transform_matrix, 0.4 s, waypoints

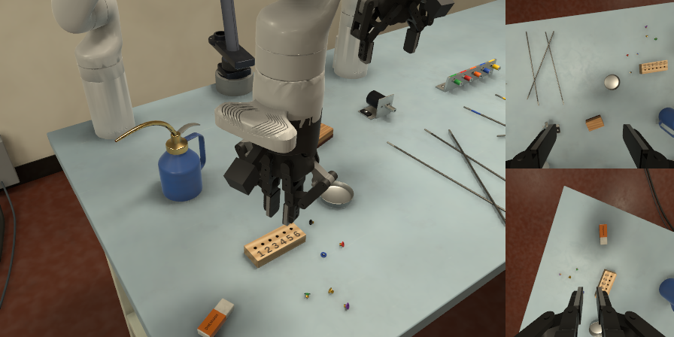R 627 -209 186, -1 0 -100, -88 -47 1, 19. L 452 85 266, 0 0 -100, 0 -100 0, 85. Camera 992 -425 577, -71 34 -62, 44 90 0
right matrix: 0.470 -0.883 -0.010 0.627 -0.883 -0.470 -0.003 -0.209 -0.002 0.010 -1.000 0.186; gripper: 0.019
left matrix: 1.000 0.001 0.001 0.452 0.001 -1.000 0.000 0.085 0.001 0.000 -1.000 0.266; gripper: 0.085

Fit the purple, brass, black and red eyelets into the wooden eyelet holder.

right matrix: 0.848 -0.530 -0.003 0.665 -0.530 -0.848 -0.003 -0.172 -0.001 0.004 -1.000 0.149
left matrix: 1.000 0.001 0.000 0.452 0.001 -1.000 0.000 0.085 0.000 0.000 -1.000 0.266
